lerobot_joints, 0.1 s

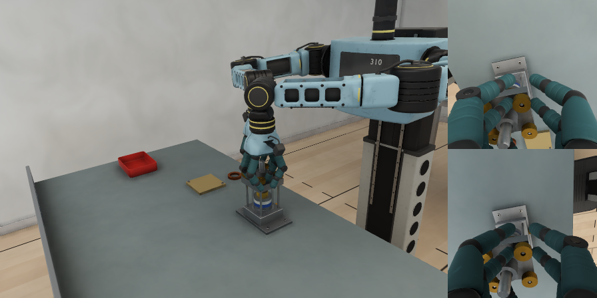R joints 86 23 -84 88 -94 94 76, 489 -51 144, 0 0 -100, -98 19 0, 16, tips 19 -16 131, 19 16 131, -19 20 131, -19 -19 131. L joints 92 12 -93 64 -87 88 39, 558 45 144, 0 0 -100, 97 -23 0, 16, tips 19 16 131, 19 -16 131, -19 -20 131, -19 18 131. Torso joints 714. Base. Camera 1025 622 530, -49 -79 -37, -83 55 -6
{"right_j1.pos": 85.6, "right_j2.pos": 22.5, "right_j3.pos": -83.9, "right_j4.pos": 88.3, "right_j5.pos": -94.3, "right_j6.pos": 94.1, "right_j7.pos": 76.2, "right_grip.pos": 14, "right_thumb_x.pos": 18.6, "right_thumb_y.pos": -16.1, "right_thumb_z.pos": 130.9, "right_index_x.pos": 18.6, "right_index_y.pos": 16.2, "right_index_z.pos": 130.8, "right_middle_x.pos": -18.6, "right_middle_y.pos": 20.1, "right_middle_z.pos": 130.7, "right_ring_x.pos": -18.6, "right_ring_y.pos": -18.6, "right_ring_z.pos": 131.1, "left_j1.pos": 92.5, "left_j2.pos": 12.0, "left_j3.pos": -93.5, "left_j4.pos": 63.9, "left_j5.pos": -86.8, "left_j6.pos": 88.4, "left_j7.pos": 38.6, "left_grip.pos": 15, "left_thumb_x.pos": 18.8, "left_thumb_y.pos": 16.2, "left_thumb_z.pos": 130.6, "left_index_x.pos": 18.6, "left_index_y.pos": -16.4, "left_index_z.pos": 130.5, "left_middle_x.pos": -18.6, "left_middle_y.pos": -19.7, "left_middle_z.pos": 131.4, "left_ring_x.pos": -18.6, "left_ring_y.pos": 18.3, "left_ring_z.pos": 131.0, "t1.pos": 714.5, "forward.pos": 0.0, "left.pos": 0.0, "turn_left.pos": 0.0}

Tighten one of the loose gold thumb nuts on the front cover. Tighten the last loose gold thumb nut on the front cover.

{"right_j1.pos": 84.8, "right_j2.pos": 22.5, "right_j3.pos": -83.1, "right_j4.pos": 90.3, "right_j5.pos": -94.9, "right_j6.pos": 94.9, "right_j7.pos": 113.5, "right_grip.pos": 0, "right_thumb_x.pos": 18.6, "right_thumb_y.pos": -8.8, "right_thumb_z.pos": 128.1, "right_index_x.pos": 18.6, "right_index_y.pos": 5.1, "right_index_z.pos": 126.0, "right_middle_x.pos": -18.6, "right_middle_y.pos": 6.7, "right_middle_z.pos": 126.6, "right_ring_x.pos": -18.6, "right_ring_y.pos": -5.6, "right_ring_z.pos": 126.1, "left_j1.pos": 91.9, "left_j2.pos": 8.9, "left_j3.pos": -92.9, "left_j4.pos": 58.4, "left_j5.pos": -87.3, "left_j6.pos": 88.7, "left_j7.pos": -1.5, "left_grip.pos": 1, "left_thumb_x.pos": 18.8, "left_thumb_y.pos": 10.0, "left_thumb_z.pos": 128.1, "left_index_x.pos": 18.6, "left_index_y.pos": -6.7, "left_index_z.pos": 126.8, "left_middle_x.pos": -18.6, "left_middle_y.pos": -6.6, "left_middle_z.pos": 126.4, "left_ring_x.pos": -18.6, "left_ring_y.pos": 6.7, "left_ring_z.pos": 126.5, "t1.pos": 714.5, "forward.pos": -0.1, "left.pos": 0.0, "turn_left.pos": 0.0}
